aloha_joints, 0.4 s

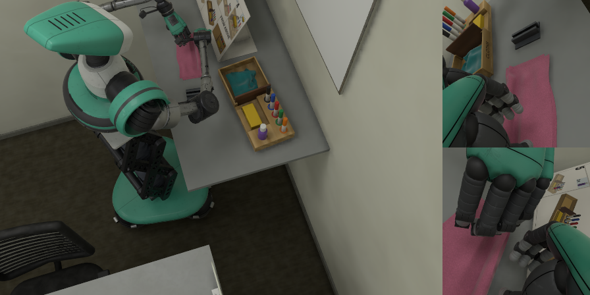R joints 46 7 -66 73 45 -54 -2, 470 127 62, 0 -2 -100, 53 85 -1, 36, tips 15 21 124, 21 72 125, 4 72 125, -12 73 122, -28 74 109. L joints 20 49 -30 96 86 -75 -77, 408 213 78, 8 -2 -100, 8 100 -1, 35, tips 15 -22 124, 21 -72 125, 4 -72 126, -13 -73 122, -28 -74 109. Torso joints 448. Base. Camera -180 -951 1761, 22 34 -92, 78 -62 -4
[0.350, 0.847, -0.525, 1.667, 1.507, -1.306, -1.348, 0.37, 0.015, -0.022, 0.124, 0.021, -0.072, 0.125, 0.004, -0.072, 0.126, -0.013, -0.073, 0.122, -0.028, -0.074, 0.109, 0.808, 0.121, -1.158, 1.276, 0.783, -0.944, -0.037, 0.37, 0.015, 0.021, 0.124, 0.021, 0.072, 0.125, 0.004, 0.072, 0.125, -0.012, 0.073, 0.122, -0.028, 0.074, 0.109, 0.448, 0.000, 0.000, 0.000]

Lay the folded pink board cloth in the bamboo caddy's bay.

[0.342, 0.806, -0.600, 1.677, 1.492, -1.359, -1.508, 0.37, 0.015, -0.022, 0.124, 0.021, -0.072, 0.125, 0.004, -0.072, 0.126, -0.013, -0.073, 0.122, -0.028, -0.075, 0.109, 0.806, 0.087, -1.163, 1.179, 0.856, -0.889, -0.167, 0.37, 0.015, 0.021, 0.124, 0.021, 0.072, 0.125, 0.004, 0.072, 0.125, -0.012, 0.073, 0.122, -0.027, 0.075, 0.109, 0.448, 0.000, 0.000, 0.000]
